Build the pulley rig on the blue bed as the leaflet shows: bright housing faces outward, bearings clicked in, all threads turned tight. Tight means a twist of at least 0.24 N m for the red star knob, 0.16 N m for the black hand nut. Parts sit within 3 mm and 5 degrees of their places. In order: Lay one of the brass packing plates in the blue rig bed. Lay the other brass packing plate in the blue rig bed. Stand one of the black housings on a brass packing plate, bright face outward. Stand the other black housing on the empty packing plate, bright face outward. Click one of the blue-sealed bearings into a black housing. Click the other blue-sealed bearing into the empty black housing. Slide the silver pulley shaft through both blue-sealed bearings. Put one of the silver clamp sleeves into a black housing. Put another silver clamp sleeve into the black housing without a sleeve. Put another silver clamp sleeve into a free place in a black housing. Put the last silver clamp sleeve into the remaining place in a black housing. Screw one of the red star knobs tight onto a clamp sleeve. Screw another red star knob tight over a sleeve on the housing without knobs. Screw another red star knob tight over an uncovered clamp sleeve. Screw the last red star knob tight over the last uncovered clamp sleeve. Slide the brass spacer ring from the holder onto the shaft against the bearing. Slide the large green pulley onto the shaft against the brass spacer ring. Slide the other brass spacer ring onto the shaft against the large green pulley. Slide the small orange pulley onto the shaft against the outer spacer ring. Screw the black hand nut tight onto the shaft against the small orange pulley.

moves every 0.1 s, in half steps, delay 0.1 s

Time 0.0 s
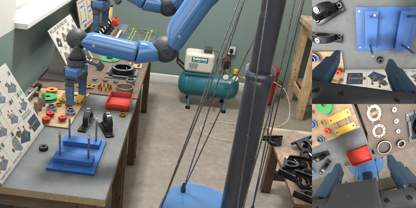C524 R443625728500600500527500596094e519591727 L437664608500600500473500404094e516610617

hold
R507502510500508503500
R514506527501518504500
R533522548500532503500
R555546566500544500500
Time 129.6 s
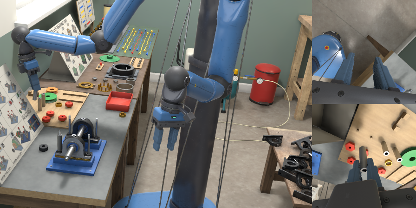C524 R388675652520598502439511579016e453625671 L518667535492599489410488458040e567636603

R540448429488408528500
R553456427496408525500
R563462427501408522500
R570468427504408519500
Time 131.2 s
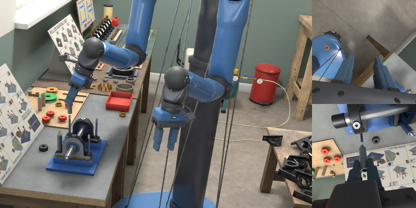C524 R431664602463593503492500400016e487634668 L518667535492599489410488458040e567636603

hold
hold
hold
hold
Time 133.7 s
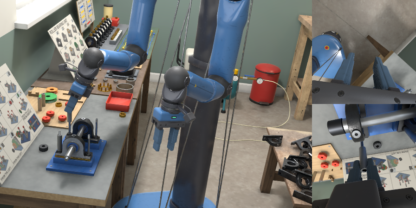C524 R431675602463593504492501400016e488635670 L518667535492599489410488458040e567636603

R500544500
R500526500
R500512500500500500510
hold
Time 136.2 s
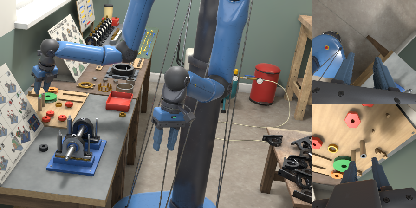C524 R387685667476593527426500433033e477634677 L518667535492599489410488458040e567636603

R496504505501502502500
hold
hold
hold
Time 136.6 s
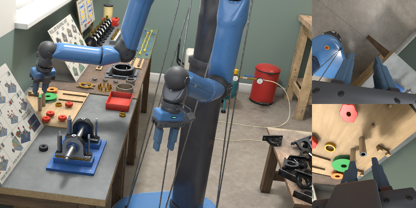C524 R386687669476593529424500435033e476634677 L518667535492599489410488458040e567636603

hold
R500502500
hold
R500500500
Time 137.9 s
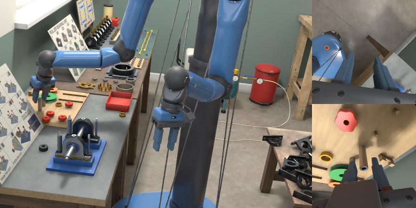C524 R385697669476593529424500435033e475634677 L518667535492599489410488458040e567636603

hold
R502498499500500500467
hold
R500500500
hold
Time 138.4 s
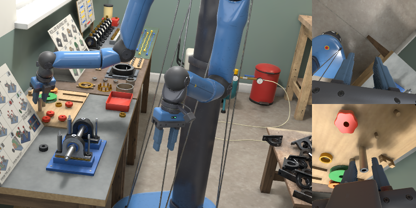C524 R385697669476593529424500435033e475634677 L518667535492599489410488458040e567636603

hold
hold
hold
hold
R500484500
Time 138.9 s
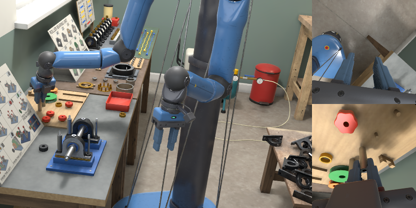C524 R385697669476593529424500435016e475634677 L518667535492599489410488458040e567636603

R505466496500498500500
R532450469499488498500
R562440440499478498500
R582442423499474498500
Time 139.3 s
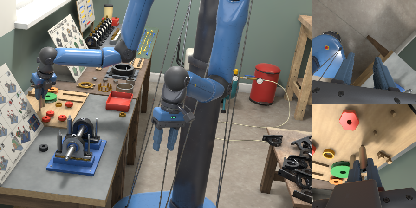C524 R388691666475593527426500432016e478634677 L518667535492599489410488458040e567636603

R591450414498472497500
R593456410498472497500
R593460410499472498500
R593460410499470498500
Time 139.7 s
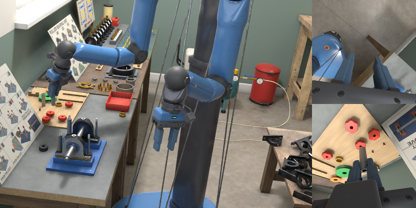C524 R407679648471593521442500419016e490636680 L519667535492599489410488458040e567636603

R593460410499470498500
R593462410499470498500
R594464409499472498500
R596464408500472500500
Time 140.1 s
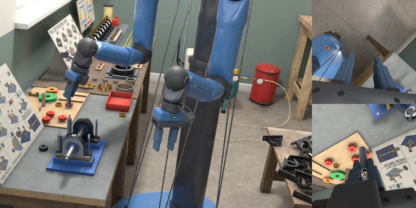C524 R427670628467593513462500408016e493636682 L518667535492599489410488458040e567636603

R594464409500470500500
R592472408500472500500
R586482415501474502500
R559500442501482502500
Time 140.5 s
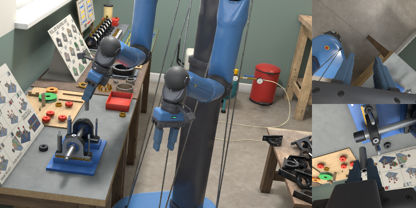C524 R448663608464593506482500402016e492635676 L518667535492599489410488458040e567636603

R530514470500490500500
R510512490
hold
R500500500
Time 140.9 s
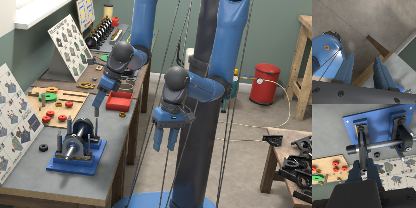C524 R456664600463593504492500400016e492635672 L518667535492599489410488458040e567636603

hold
hold
hold
hold
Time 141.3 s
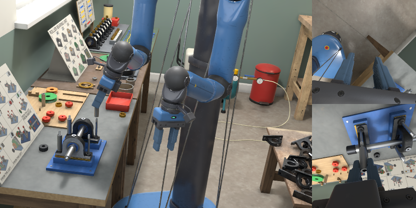C524 R456664600463593503492500400016e492635672 L518667535492599489410488458040e567636603

R503498500
hold
hold
hold
R500502500
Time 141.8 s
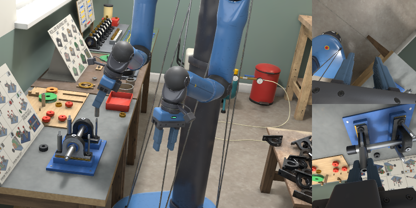C524 R457664600463593503492500400016e492635672 L518667535492599489410488458040e567636603

R500506500
R500508500
R500510500
R500510500
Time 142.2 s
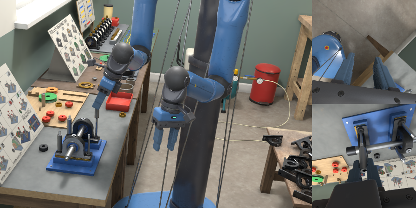C524 R457666600463593503492500400016e492635673 L518667535492599489410488458040e567636603

R500510500
R500510500
R500508500
R501506502
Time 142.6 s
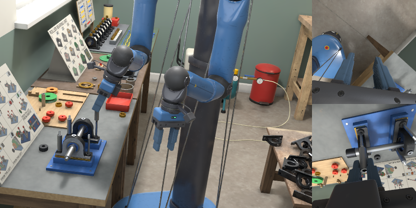C524 R456668600463593504492500400016e492635673 L518667535492599489410488458040e567636603

hold
hold
hold
R500512500
R500528500
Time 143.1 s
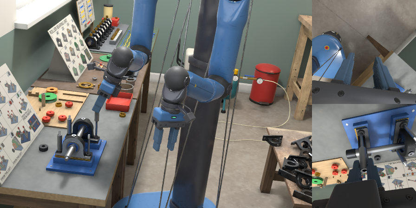C524 R457669600463593503492500400016e492635674 L518667535492599489410488458040e567636603

R500548500
R500562500
R500556500
R500542500
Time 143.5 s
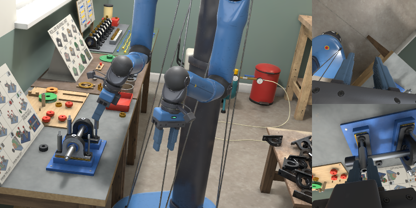C524 R457679600463593504491501400016e493635675 L518667535492599489410488458040e567636603

R502526499
R502514499498500501510
hold
hold
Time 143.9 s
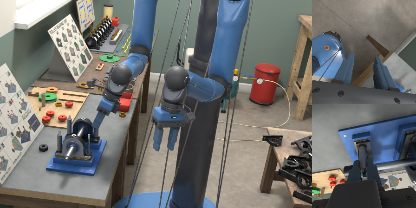C524 R457686600462593503491500400016e493636676 L518667535492599489410488458040e567636603

hold
hold
hold
hold
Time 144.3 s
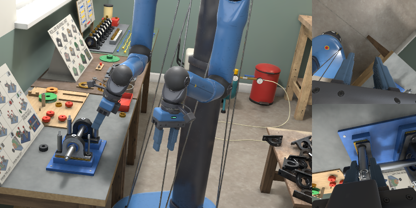C524 R457686599462593503492500400026e493636677 L518667535492599489410488458040e567636603

hold
hold
R498500501
hold
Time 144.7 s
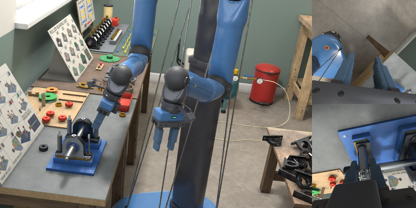C524 R457686600462593503492500400026e493636677 L518667535492599489410488458040e567636603

hold
hold
R506486501
R508468504500500497500
R497446520499506496500
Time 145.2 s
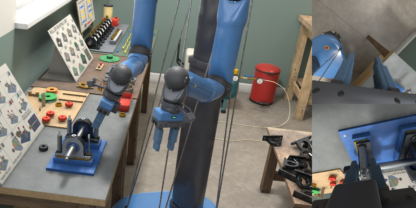C524 R457685600462593503492500400026e493636677 L518667535492599489410488458040e567636603

R475436538499516491500
R441456558499530488500
R410484573499542488500
R398504581496546488500
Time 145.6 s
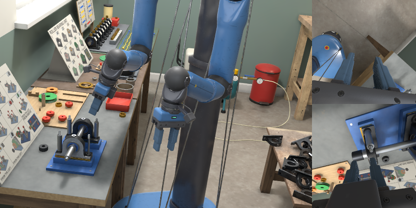C524 R451673608469595506479500402026e493636678 L518667535492599489410488458040e567636603

R400510583496546488507
R401512585496546491500
R405514587496546491500
R407516590494544492500
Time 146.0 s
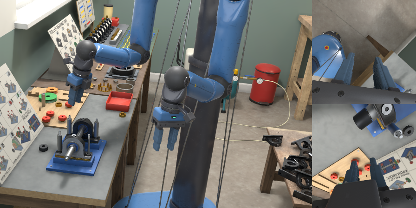C524 R429675626481598512447500415026e490636679 L518667535492599489410488458040e567636603

R410518593492544493500
R415516597492544493500
R417516600492544493500
R421518602491544494500
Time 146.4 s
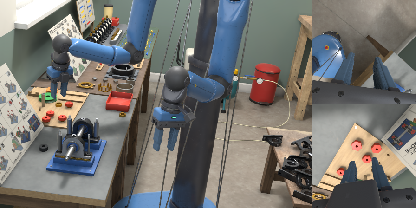C524 R410679647492599511422500438033e484635677 L518667535492599489410488458040e567636603

R425520604490544497500
R432520604490544497500
R441522600490540497500
R458524578494530499500
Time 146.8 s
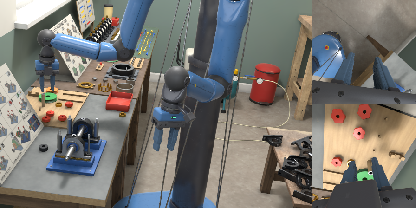C524 R394683669499600504406500467033e473633679 L518667535492599489410488458040e567636603

R475524548496518501500
R488514521498510501500
R498504507
hold
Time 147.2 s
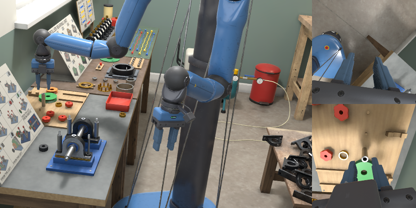C524 R387687681500600500402500482033e467632682 L518667535492599489410488458040e567636603

hold
hold
hold
R499500498
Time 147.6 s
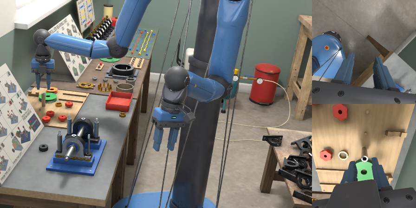C524 R387687681500600500402500483033e467632682 L518667535492599489410488458040e567636603

hold
hold
hold
R498510501
R498524501
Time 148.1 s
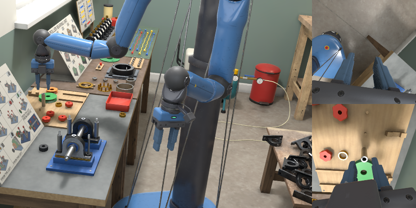C524 R387687681500600500402500483033e467632682 L518667535492599489410488458040e567636603

R498538501
R500546500
R500536500
R500520500
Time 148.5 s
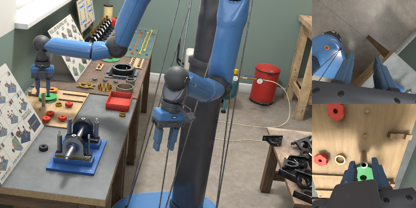C524 R387695681500600500402500483033e467632682 L518667535492599489410488458040e567636603

hold
hold
R500498500500500500467
hold
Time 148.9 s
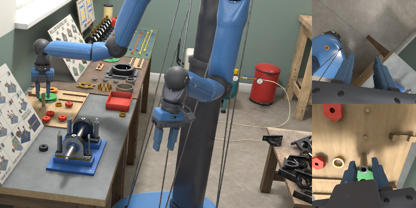C524 R387698681500600500402500483033e467632682 L518667535492599489410488458040e567636603

R500500500
hold
hold
hold
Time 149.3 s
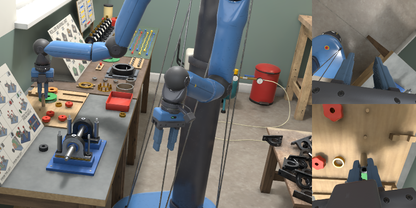C524 R387698681500600500402500483016e466632682 L518667535492599489410488458040e567636603

hold
hold
R500486500
R502470493500498500500
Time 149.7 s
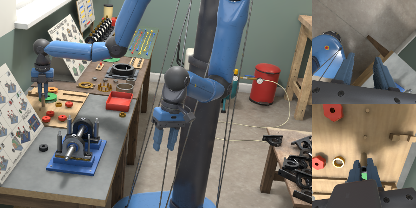C524 R387698681500600500402500483015e466632682 L518667535492599489410488458040e567636603

R509456461500488500500
R516448424497476500500
R527452401499468498500
R535460388500464500500
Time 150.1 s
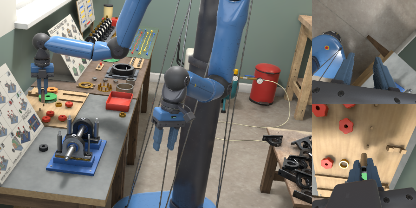C524 R389688670500600500404500470015e468632680 L518667535492599489410488458040e567636603

R540464385500464500500
R542468385499466498500
R548470386499466498500
R550470389497466500500
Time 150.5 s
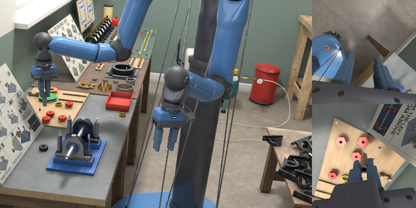C524 R398680644500600501416500446015e471633674 L518667535492599489410488458040e567636603

R554470391497466500500
R559472390500466500500
R563472392500466500500
R565472396499466498500
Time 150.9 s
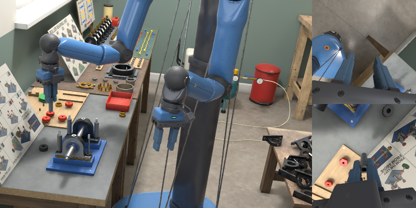C524 R411674620499600501433500426015e473632668 L518667535492599489410488458040e567636603

R569472398499466498500
R572472398499466498500
R577474402499466498500
R579474405498466501500
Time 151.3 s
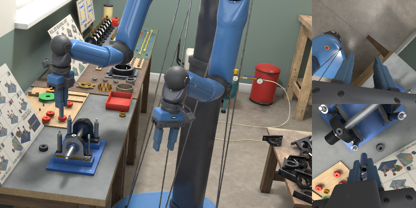C524 R426668597500600500455500411015e474630659 L518667535492599489410488458040e567636603

R583476407498466501500
R586478410499466498500
R585484416499468498500
R577494426499470498500
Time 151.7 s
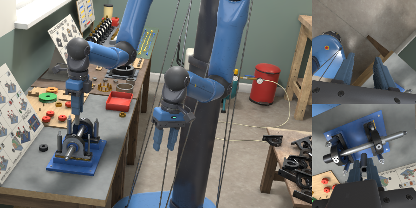C524 R445663577500600500479500402015e477627648 L518667535492599489410488458040e567636603

R552504452500480500500
R524512478500492500500
R507510492499498498500
hold
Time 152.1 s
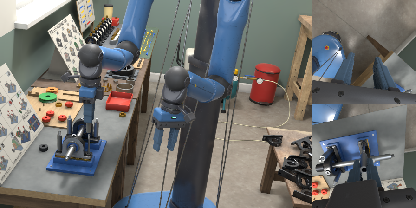C524 R455664568500600500492500400015e480625641 L518667535492599489410488458040e567636603

hold
hold
hold
hold
R501498502
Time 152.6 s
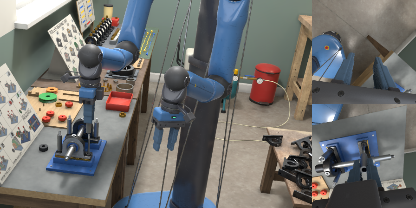C524 R454665568500600500492500400015e480625641 L518667535492599489410488458040e567636603

hold
hold
hold
R502502499
R502506499
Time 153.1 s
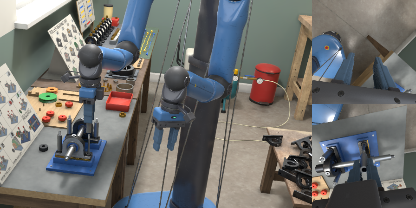C524 R455664568500600500492500400015e480625642 L518667535492599489410488458040e567636603

R502508499
R501508502
R501508502
R500510500
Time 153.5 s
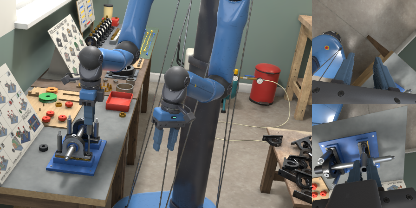C524 R455666568500600500492500400015e480625642 L518667535492599489410488458040e567636603

R500510500
R500508500
R500506500
hold
